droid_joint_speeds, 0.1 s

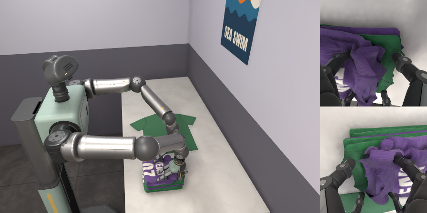R joints 98 21 -126 80 -51 22 -28, 579 -119 884, -9 19 -98, -100 -1 9, 67, tips 0 -42 145, 23 102 129, 0 43 147, -23 99 132. L joints 95 3 -123 69 -59 21 -20, 580 16 884, -6 -5 -100, 100 1 -6, 67, tips 0 43 145, 23 -103 129, 0 -42 146, -23 -102 129. Torso joints 788. Base. Camera 361 -995 1939, 13 83 -54, 99 -17 -1

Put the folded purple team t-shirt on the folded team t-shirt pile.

[-0.03, -0.04, -0.02, -0.11, 0.01, 0.05, -0.05, 0.38, 0.000, 0.000, 0.000, 0.000, 0.000, 0.000, 0.000, 0.000, 0.000, 0.000, 0.000, 0.000, 0.00, 0.01, -0.01, -0.02, 0.00, 0.02, -0.03, 0.39, 0.000, 0.000, 0.000, 0.000, 0.000, 0.000, 0.000, 0.000, 0.000, 0.000, 0.000, 0.000, 0.000, 0.000, 0.000, 0.00]
